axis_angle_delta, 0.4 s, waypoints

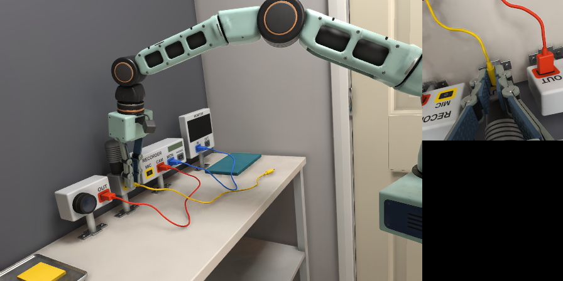R 601 437 101, 21 8 -97, -38 93 0, 10. Camera -178 711 360, 80 -55 -23, -59 -80 -13

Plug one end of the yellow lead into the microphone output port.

position: -0.2 0.0 -0.1; gripper: 2.1
